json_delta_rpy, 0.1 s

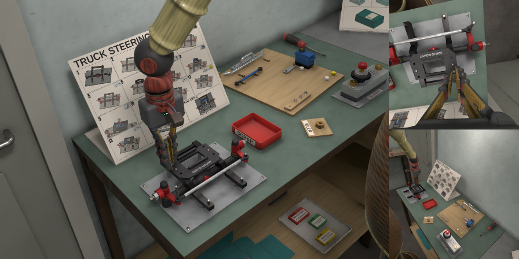R 489 447 958, 0 0 -100, 4 100 0, 8. Base. Camera -200 773 1621, 68 -40 -61, -55 -83 -7

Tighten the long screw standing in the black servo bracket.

{"arm": {"rotation": {"roll": -0.1, "pitch": 0.1, "yaw": -0.5}, "grip": 0.10}}
